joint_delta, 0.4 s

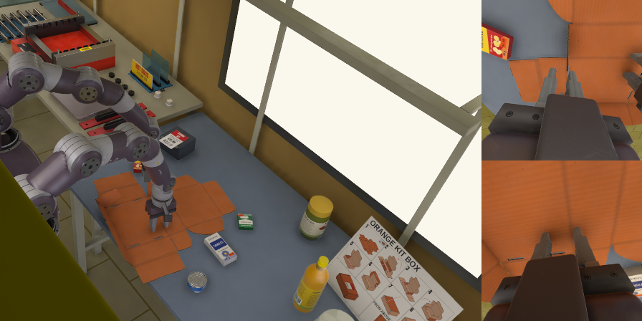R joints -16 64 26 66 0 25 -73, 491 -64 20, 0 0 -100, 100 0 0, 40. L joints -11 41 55 45 0 39 -2, 512 107 97, 1 0 -100, -22 -98 0, 20. Torso joints 723. Base. Camera -56 -1058 1358, 49 58 -65, 84 -52 17

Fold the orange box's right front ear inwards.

R569376599653504365428482 L457430555563501454383509 B500500500
